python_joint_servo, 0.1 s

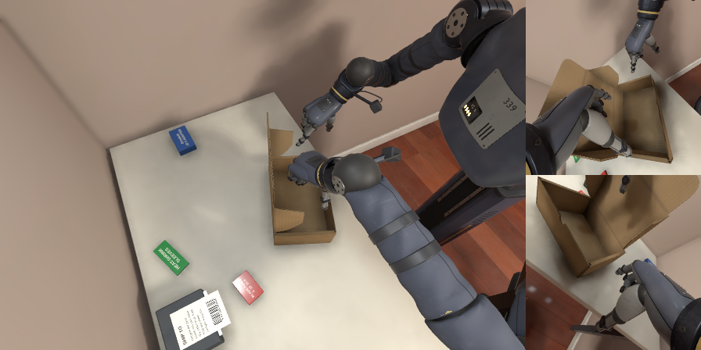R joints 6 33 -19 137 27 -86 12, 420 -167 80, 9 -3 -100, 89 45 6, 72, tips 15 -12 123, 15 106 124, 6 44 74, -10 41 66, -21 39 59. L joints 84 44 -81 111 88 -60 -1, 486 64 193, 1 2 -100, -37 93 1, 71, tips 15 12 123, 15 -105 124, 6 -43 74, -10 -40 66, -21 -39 60. Torso joints 732. Base. Camera 623 381 776, -4 -52 -85, -100 9 0
right.servo_j([0.113, 0.571, -0.330, 2.396, 0.465, -1.506, 0.218])
right.gripper.move(0.072)
right.move_thumb(0.015, -0.012, 0.123)
right.move_index(0.015, 0.106, 0.124)
right.move_middle(0.006, 0.044, 0.074)
right.move_ring(-0.010, 0.041, 0.066)
right.move_little(-0.021, 0.039, 0.059)
left.servo_j([1.470, 0.765, -1.421, 1.945, 1.528, -1.039, -0.019])
left.gripper.move(0.071)
left.move_thumb(0.015, 0.012, 0.123)
left.move_index(0.015, -0.105, 0.124)
left.move_middle(0.006, -0.043, 0.074)
left.move_ring(-0.010, -0.040, 0.066)
left.move_little(-0.021, -0.039, 0.060)
torso.move(0.732)
base.move(0.000, 0.000, 0.000)

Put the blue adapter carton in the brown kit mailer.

right.servo_j([0.116, 0.571, -0.328, 2.398, 0.468, -1.511, 0.219])
right.move_thumb(0.015, -0.013, 0.124)
right.move_index(0.015, 0.106, 0.123)
right.move_middle(0.006, 0.043, 0.075)
left.servo_j([1.472, 0.765, -1.419, 1.945, 1.530, -1.042, -0.019])
left.move_thumb(0.016, 0.011, 0.123)
